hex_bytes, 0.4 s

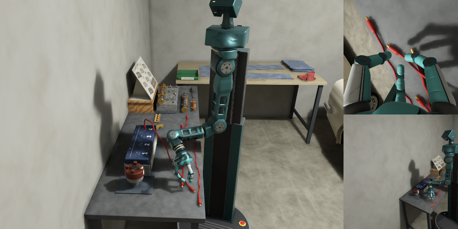R 73 1016 1252, 19 93 -31, -47 37 80, 32, tips 0 -33 152, 17 10 152, -17 10 152. Base. Camera 1069, 0 44 90, 100 1 0

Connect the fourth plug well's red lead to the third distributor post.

7997C49108277F6806C90800800800800800800800800800800800800
